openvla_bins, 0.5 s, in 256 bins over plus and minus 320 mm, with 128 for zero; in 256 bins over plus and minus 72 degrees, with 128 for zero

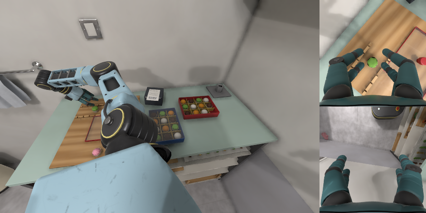R 477 312 132, 0 72 70, -35 -65 67, 112, tips 19 -66 131, 19 66 131, -19 66 131, -19 -66 131. L -405 -41 698, 38 33 86, 71 49 -51, 41, tips 19 29 131, 19 -28 131, -19 -28 131, -19 29 132. Base. Head 70 44. Camera 560, 0 -72 -70

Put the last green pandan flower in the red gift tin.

128 128 128 128 128 128 255 128 128 128 128 128 128 128 128 128 128 128 128 128 140 141 128 128 128 102 128 128 128 128 128 128 128 128 128 128 128 128 128 128 128 128 128
